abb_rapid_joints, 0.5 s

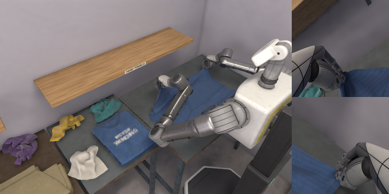R joints 16 57 -22 103 36 -54 34, 662 -458 74, 14 0 -99, 99 1 14, 0, tips 19 52 130, 25 65 136, 6 61 134, -11 58 131. L joints 38 23 -51 114 -5 -90 64, 648 53 150, 32 0 -95, -95 0 -32, 0, tips 19 -53 130, 18 -66 136, 6 -60 134, -11 -57 131. Torso joints 721. Base. Camera -201 887 1139, 57 -47 -67, -63 -77 0
T_ROB_R: MoveAbsJ [16.4,56.9,-21.5,102.7,35.6,-54.2,33.8], vmax, fine, tool0;
T_ROB_R: g_MoveTo 0.0;
T_ROB_R: Set_thumb [19.1,52.0,130.5];
T_ROB_R: Set_index [25.4,65.1,135.5];
T_ROB_R: Set_middle [5.7,61.3,134.4];
T_ROB_R: Set_ring [-11.4,58.4,131.5];
T_ROB_L: MoveAbsJ [38.1,23.1,-51.1,113.8,-5.1,-90.0,64.0], vmax, fine, tool0;
T_ROB_L: g_MoveTo 0.0;
T_ROB_L: Set_thumb [19.2,-52.6,130.5];
T_ROB_L: Set_index [18.2,-65.6,135.9];
T_ROB_L: Set_middle [5.5,-59.5,133.7];
T_ROB_L: Set_ring [-10.9,-57.2,131.4];
Set_torso [721.3];
Set_base [0.0,0.0,0.0];

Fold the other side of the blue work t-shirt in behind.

T_ROB_R: MoveAbsJ [9.3,55.5,-17.4,106.9,28.0,-48.3,36.0], vmax, fine, tool0;
T_ROB_R: Set_thumb [22.1,76.9,116.6];
T_ROB_R: Set_index [21.4,42.1,126.5];
T_ROB_R: Set_middle [5.7,52.4,130.3];
T_ROB_R: Set_ring [-11.4,57.6,131.4];
T_ROB_L: MoveAbsJ [32.9,24.0,-56.4,122.4,-15.7,-93.2,66.2], vmax, fine, tool0;
T_ROB_L: Set_thumb [21.2,-77.4,116.5];
T_ROB_L: Set_index [21.2,-40.8,125.6];
T_ROB_L: Set_middle [5.5,-52.3,130.0];
